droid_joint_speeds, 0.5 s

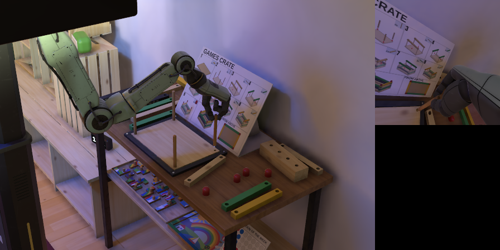R joints 14 13 107 -10 -84 14, 623 -156 165, 0 0 -100, 86 -51 0, 0, tips 19 42 148, 22 67 150, 8 54 76, -13 51 68. Torso joints 745. Base. Camera -604 -1616 1289, 51 68 -52, 80 -60 0

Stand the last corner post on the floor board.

[-0.02, -0.03, -0.01, -0.02, 0.07, 0.02, 1.00, 0.004, 0.002, 0.002, 0.000, 0.000, 0.000, 0.000, 0.000, 0.000, 0.000, 0.000, 0.000, 0.000, 0.000, 0.000, 0.000]
